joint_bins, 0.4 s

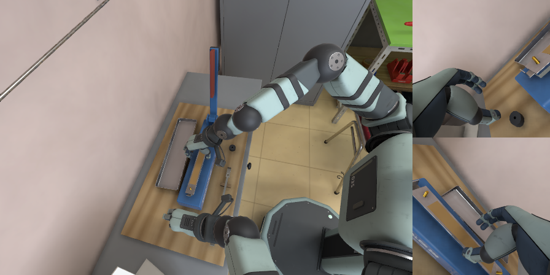R joints 127 -1 57 79 50 -8 -16, 584 36 125, 0 0 -100, 98 19 0, 46, tips 12 10 104, 20 68 105, 6 69 105, -9 34 56. L joints 136 44 44 123 54 36 -8, 548 243 109, 34 2 -94, -92 -19 -34, 45, tips 13 -10 105, 20 -70 106, 5 -65 104, -9 -34 55. Torso joints 609. Base. Camera 374 297 734, 30 -46 -83, -90 -42 -9

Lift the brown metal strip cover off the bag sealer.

128 128 128 128 128 128 128 147 128 128 128 128 128 128 128 128 128 128 128 128 128 128 128 128 128 128 128 188 128 141 126 124 117 126 129 145 100 128 128 128 128 128 128 128
